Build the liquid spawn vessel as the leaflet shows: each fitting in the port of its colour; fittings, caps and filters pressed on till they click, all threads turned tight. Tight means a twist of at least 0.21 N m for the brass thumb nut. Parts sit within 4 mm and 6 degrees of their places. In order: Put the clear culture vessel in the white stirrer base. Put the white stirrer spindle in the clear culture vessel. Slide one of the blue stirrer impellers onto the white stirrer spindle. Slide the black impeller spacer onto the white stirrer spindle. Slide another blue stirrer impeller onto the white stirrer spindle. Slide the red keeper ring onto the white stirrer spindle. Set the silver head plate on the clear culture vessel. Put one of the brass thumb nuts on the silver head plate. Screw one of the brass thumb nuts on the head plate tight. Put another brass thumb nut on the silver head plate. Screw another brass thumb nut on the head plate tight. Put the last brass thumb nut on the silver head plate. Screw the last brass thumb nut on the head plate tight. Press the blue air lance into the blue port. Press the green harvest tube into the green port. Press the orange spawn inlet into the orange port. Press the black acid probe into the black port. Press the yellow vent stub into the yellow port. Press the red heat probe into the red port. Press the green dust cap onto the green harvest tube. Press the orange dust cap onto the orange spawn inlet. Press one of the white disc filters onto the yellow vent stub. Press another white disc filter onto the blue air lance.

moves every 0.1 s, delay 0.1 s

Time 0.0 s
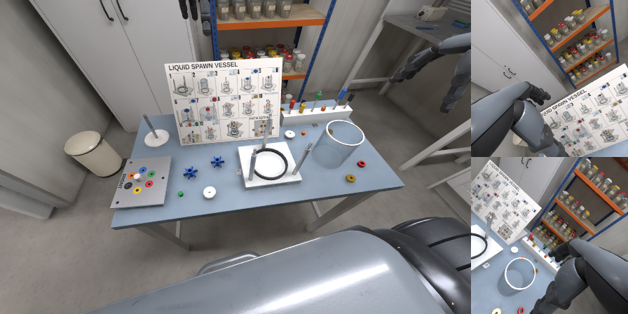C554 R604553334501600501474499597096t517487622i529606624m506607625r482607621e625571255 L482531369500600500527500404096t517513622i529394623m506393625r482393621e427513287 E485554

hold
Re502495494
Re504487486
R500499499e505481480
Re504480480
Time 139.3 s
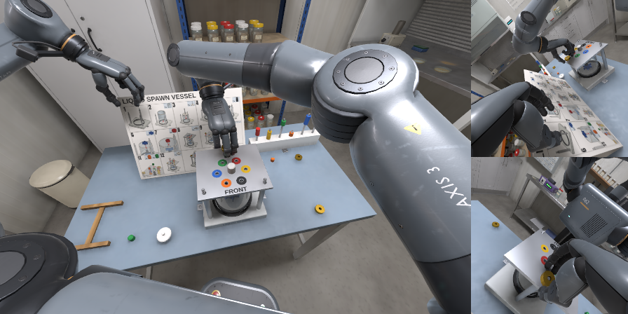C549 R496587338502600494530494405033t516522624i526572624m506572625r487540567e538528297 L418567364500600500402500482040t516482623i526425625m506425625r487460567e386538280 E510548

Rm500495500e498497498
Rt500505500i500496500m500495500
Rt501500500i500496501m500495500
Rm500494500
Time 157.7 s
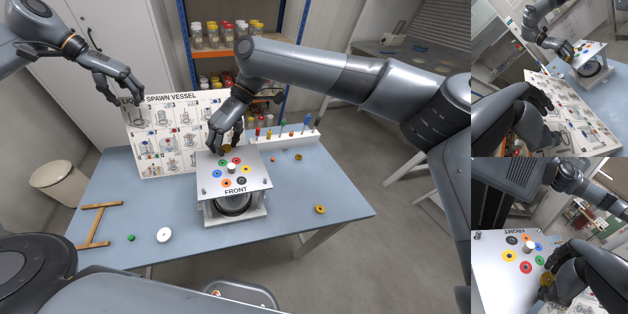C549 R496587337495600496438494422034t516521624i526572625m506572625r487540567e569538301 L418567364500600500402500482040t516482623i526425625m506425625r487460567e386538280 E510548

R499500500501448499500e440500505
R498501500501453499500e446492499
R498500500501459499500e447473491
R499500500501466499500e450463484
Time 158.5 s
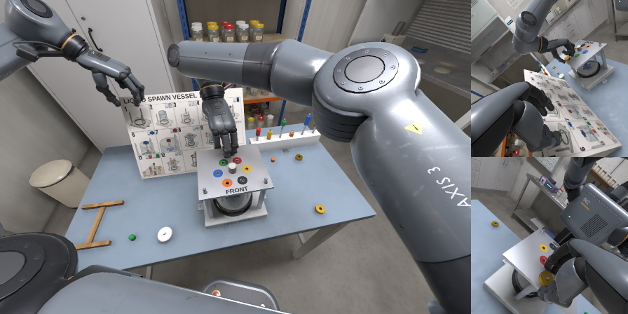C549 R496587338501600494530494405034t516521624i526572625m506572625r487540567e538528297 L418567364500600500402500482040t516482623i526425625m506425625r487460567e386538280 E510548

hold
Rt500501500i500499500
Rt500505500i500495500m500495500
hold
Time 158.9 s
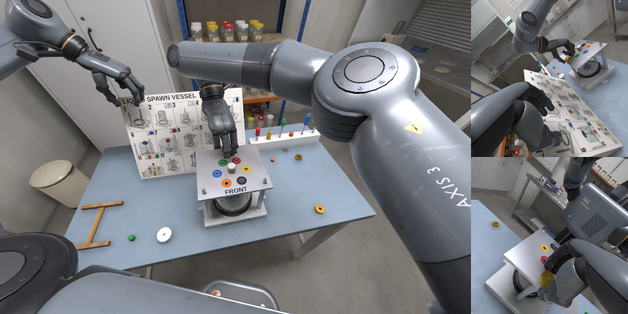C549 R496587338501600494530494405031t517523624i526570625m506571625r487540567e538528297 L418567364500600500402500482040t516482623i526425625m506425625r487460567e386538280 E510548

Rt500505500i500495500m500495500
Rt500499500i499495500m500495500
Ri500495500m500495500
Ri500499500m500495500
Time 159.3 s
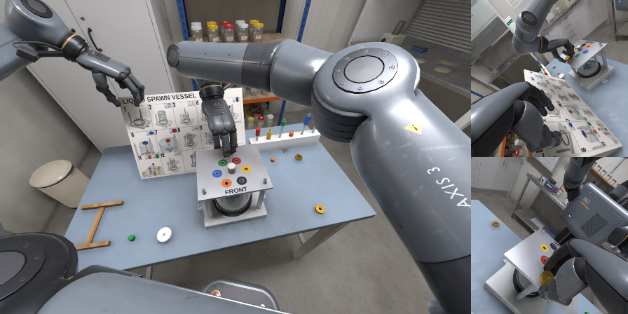C549 R495587338501600494530494405025t516524624i525565625m506565625r487540567e538528297 L418567364500600500402500482040t516482623i526425625m506425625r487460567e386538280 E510548

R501500500500501500500m500495500
Rt501508499i500495499m500497499
R500500501t502520495i499489497m500493496r500500498
R500500501500501500500t503530490i499484495m500487493r500500497
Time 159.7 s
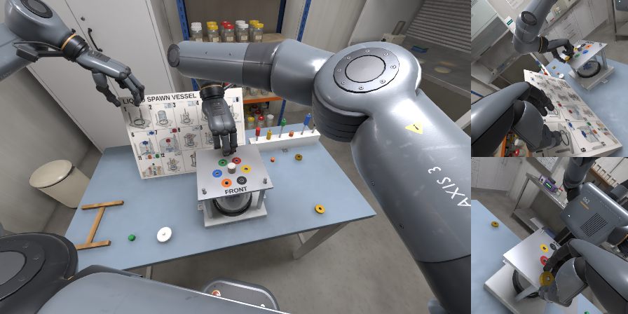C549 R496587338501600494530494405022t516524624i525564625m506563625r487540567e538528297 L418567364500600500402500482040t516482623i526425625m506425625r487460567e386538280 E510548

R500500500500505500500t503524493i499487496m500489495r500500497
R500499500500510500500r500500497
R500500499500519500500t504522493r500500497e520506506
R500500499500528500500r500500497
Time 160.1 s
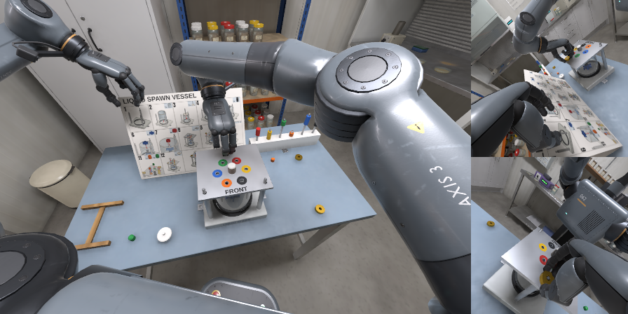C549 R495587338501600494518494402020t516526623i525563625m506562624r487540563e543529299 L418567364500600500402500482040t516482623i526425625m506425625r487460567e386538280 E510548

R500500499500538500500e543505506
R500500498500546500500r500500497e559511506
R500499497500550500500e565511501
R499499497500550500500t503525492i499486495r500501498
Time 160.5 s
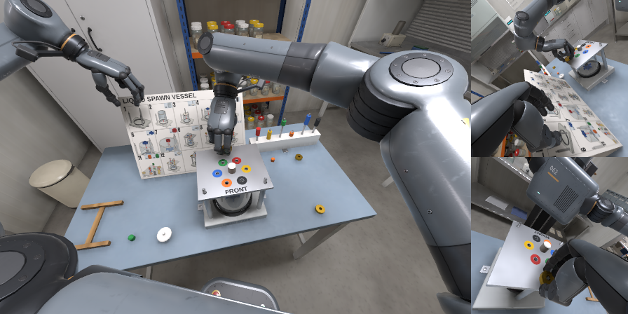C549 R495587337498600495459495409020t516525623i525563625m506562624r487540559e565532300 L418567364500600500402500482040t516482623i526425625m506425625r487460567e386538280 E510548

R499499497499550500500t504528491i499485495m500489495r500501498
R499499497499549500500t504531489i499484494m500487494e544478480
R498499497500549500500t505533488i499483494r500501499
R498500496500549499500r500502499e523459472
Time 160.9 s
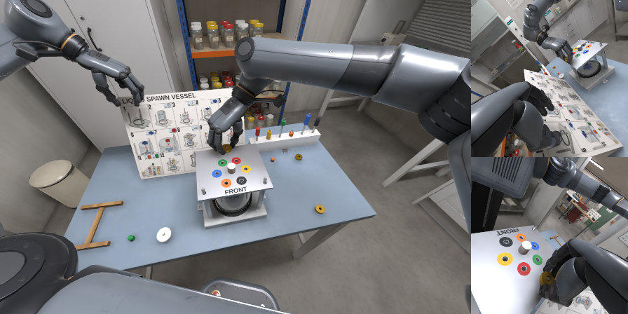C549 R495587337495600498405495471020t515525623i525562625m506561624r487541557e584523292 L418567364500600500402500482040t516482623i526425625m506425625r487460567e386538280 E510548

R498500496500547500500i499484494e506448470
R498500496500544499500e484438467
R497501496500542499500t508534487e457431463
R497501496500540499500e429431457
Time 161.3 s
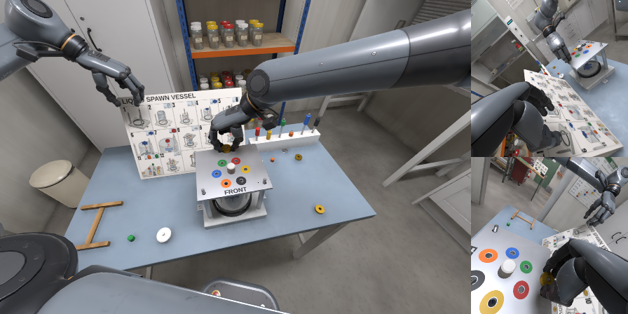C549 R494587337494600501405494530020t513525623i525561624m506562624r486543556e578498278 L418567364500600500402500482040t516482623i526425625m506425625r487460567e385538280 E510548

R498500496500540499500e402439448
R499500497501543498500t508533488m500485493
R500499499502543497500
R502498500502528498500
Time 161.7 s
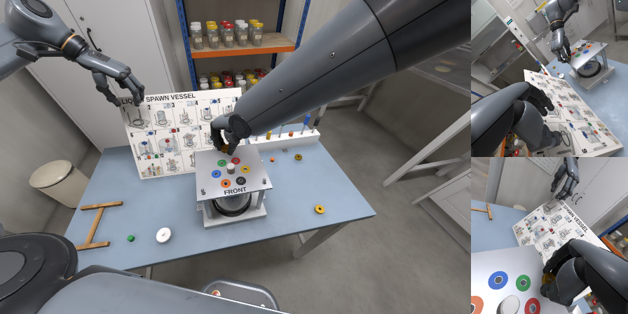C549 R493587336495600503439495579018t514527623i525560624m506565625r486543556e535481255 L418567364500600500402500482040t516482623i526425625m506425625r487460567e386538280 E510548

R503498500501510499500
Rt506530489m500481492
hold
Rt503523492i499489496m500486494
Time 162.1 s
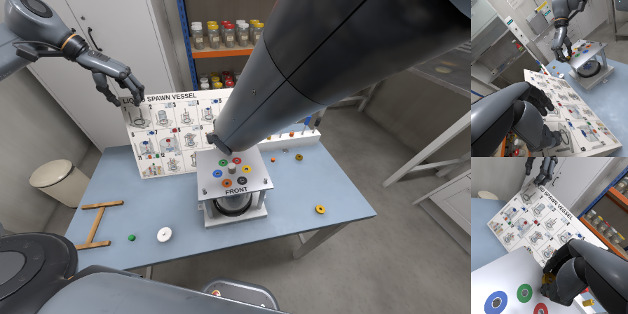C549 R493587336495600504453494588018t514528623i525560624m506565625r486543556e529482251 L418567364500600500402500482040t516482623i526425625m506425625r487460567e385538280 E510548

Rt501508498i500496499m500495498 L500499499
R503499500501498498500t500499500i500501500m500501500 L501499499500501500500
R503499500501497499500t500499500i500501500
R503499500500497499500t500498500i500501500m500501500
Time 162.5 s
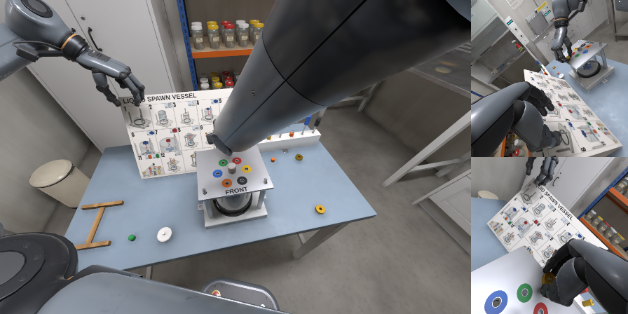C549 R493587336496600505451494587022t514526623i525563625m506567625r486543556e530482252 L418567364500600500401500483040t516482623i526425625m506425625r487460567e386538280 E510548

R502499501500493499500t500498500i500501500m500501500
R501499501500487499500t501495500i501506499m500504499r500499502
R501500500500479499500i501509499m500506499r500499505
R501501499500472500500t502497501i501508500m500504500r500497506
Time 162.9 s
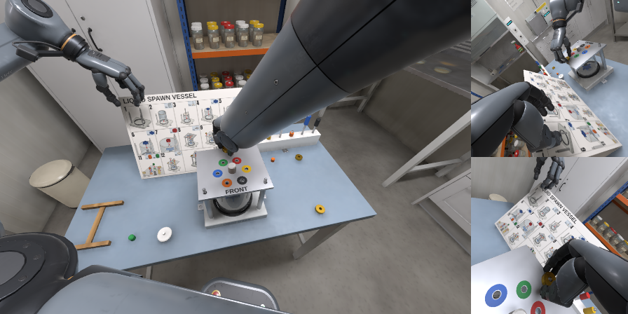C549 R494587336496600504439495579029t514523623i525567624m506570625r487542557e543481259 L418567364500600500401500483040t516482623i526425625m506425625r487460567e386538281 E510548

R500501499499469501500i500504501m500501500r500498506e594528547
R500500501499470501500r500499505e599550548
R502499503500471501500t501500500r500500504
R503499503501471501500t501501500
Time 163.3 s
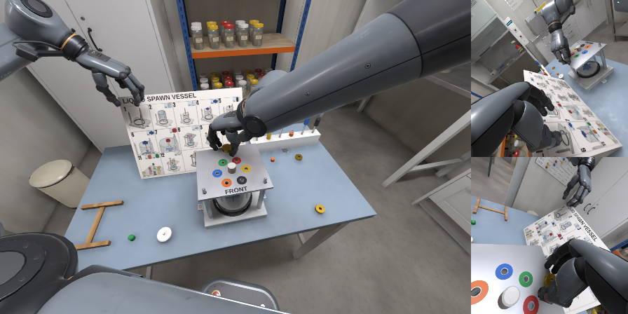C549 R493587336495600502411495545035t516521624i526573625m506572625r487540565e581500279 L418566364500600500401500483040t516482623i526425625m506425625r487460567e386538280 E510548

R502499501500470501500e534558526
R500499500499462501500
R499500500499452501500e495556530
R500501500499447501500
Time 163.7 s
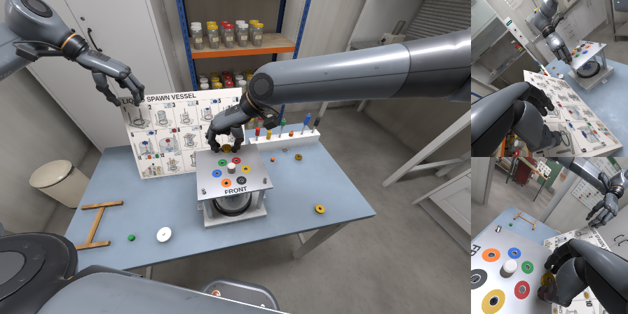C549 R495587337495600500400495494034t517522624i526572625m506572625r487540567e589525291 L418566364500600500401500483040t516482623i526425625m506425625r487460567e386538281 E510548

R499500500500446501500e460532527
R499500500500446501500
R498499500500446500500e442515518
R499500500499446499500e436508512
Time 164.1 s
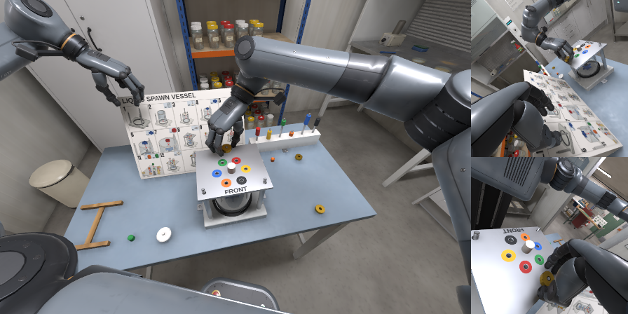C549 R496587337495600496436494423034t517522624i526572625m506572625r487540567e570537301 L418566364500600500401500483040t516482623i526425625m506425625r487460567e386538280 E510548

R499500500500448499500e439501505
R498501499500452499500e445498500
R498501499500459499500e448479492
R499500499501465499500e450464485
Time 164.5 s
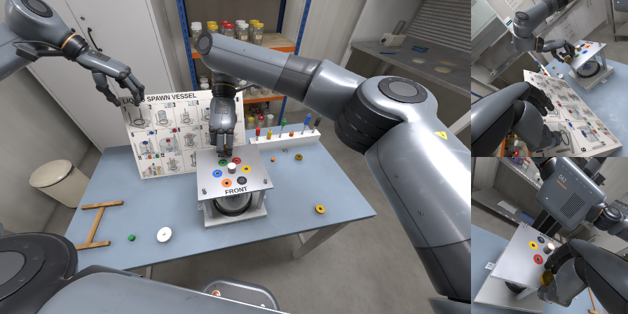C549 R496587337499600493505493400034t517522624i526572625m506572625r487540567e547535301 L418567364500600500401500483040t516482623i526425625m506425625r487460567e386538280 E510548

R500497501502479499500e466473487
R499498500501492499500
hold
R501501501
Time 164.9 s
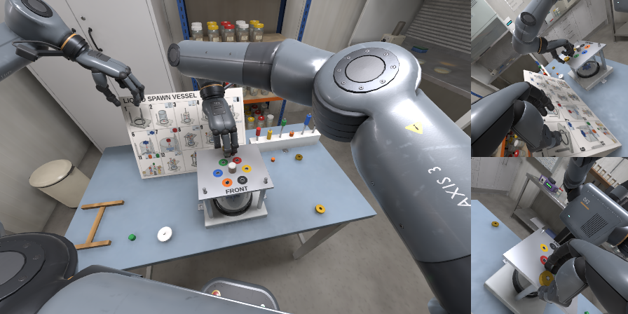C549 R496587338502600494531494405034t517522624i526572625m506572625r487540567e538528297 L418566364500600500401500483040t516482623i526425625m506425625r487460567e386538281 E510548

Rt500503500i500496500m500497500
Rt500505500i499494500m500495500
Rt500505500i499494500m500495500
R500500499t500505500i499494500m500495500
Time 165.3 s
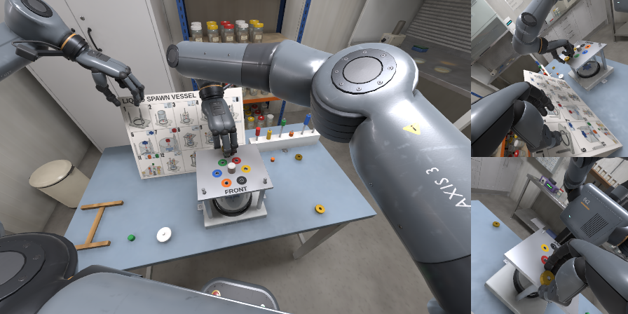C549 R496587338502600494531494405027t517525624i525568625m506569625r487540567e538528297 L418566364500600500401500483040t516482623i526425625m506425625r487460567e386538281 E510548

R501501499500501500500t499500500i499493500m500495500
Ri500499500m500495500
Rt500503499i500497499m500499500
Rt502517496i499492497m500495498r500500499
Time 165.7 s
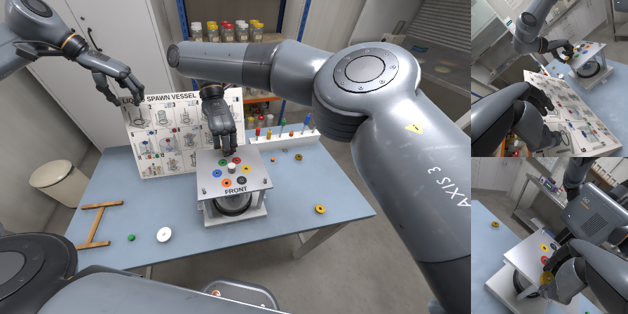C549 R496587337502600495530494405024t516524624i525565625m506564625r487540567e538528297 L418566364500600500401500483040t516482623i526425625m506425625r487460567e386538281 E510548

Rt503526492i499487496m500491496r500500497
Rt503527492i499486496m500490496 L500500500
R500499499500502500500t503525492m500490496r500500497
R499499499500505500500r500500497e506503502
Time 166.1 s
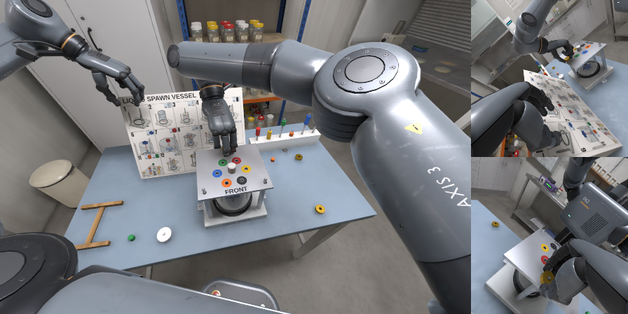C549 R496587337502600495529494404020t516527624i525564625m506563624r487540563e538528297 L418567364500600500401500483040t516482623i526425625m506425625r487460567e386538280 E510548

R499500499500509500500t504527491i499485495m500490495r500500497
R500500498500518500500t504530489i499483494m500488494r500500497e518503505
R499499498500529500500t505532487i499482493m500487493r500500497
R499500498500539500500t505534486i498481493m500486494e543504505
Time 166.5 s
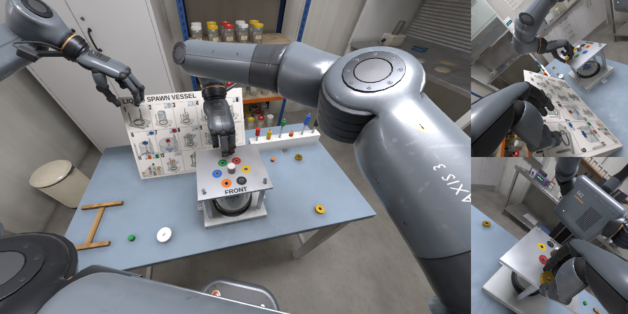C549 R496587337501600495502495400019t516527624i525564625m506563624r487540560e546529299 L418567364500600500401500483040t516482623i526425625m506425625r487460567e386538280 E510548

R499500497500546500500m500487494r500501498e558511505
R499499497500550501500e565512501
R498499497500550501500
R498499497499550500500r500501499
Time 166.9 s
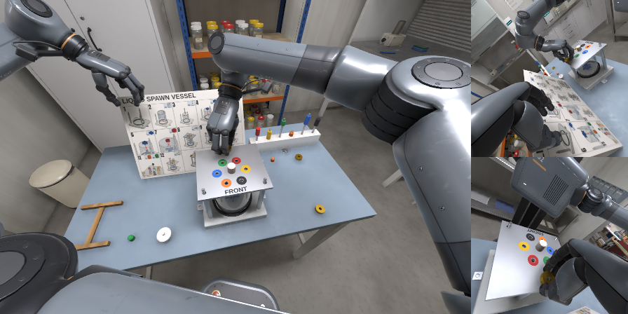C549 R495587337497600496443495418019t512527623i525563625m506562624r487541558e571531299 L418566364500600500401500483040t516482623i526425625m506425625r487460567e386538280 E510548

R498499497499550500500t512535487i499483494e545477479
R499498496500551500500t517535487r500501499
R500498495500550500500e525458471
R501498493499547500500t514533487i498481493m500489496e507448469
